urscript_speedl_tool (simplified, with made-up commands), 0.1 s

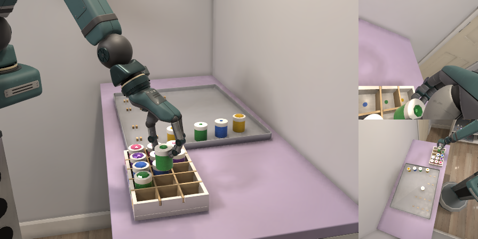R -38 379 795, 0 100 0, 84 0 -55, 33, tips 15 21 124, 21 68 126, 4 70 125. Base. Camera 504, -1 37 93, 100 2 0

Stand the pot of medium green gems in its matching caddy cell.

speedl(in_tool([0.001, 0.001, 0.092, 0.00, 0.00, 0.00]), a=5)
rq_move(206)
set_thumb([0.000, 0.000, 0.000])
set_index([0.000, 0.000, 0.000])
set_middle([0.000, 0.000, 0.000])
set_base([0.000, 0.000, 0.00])
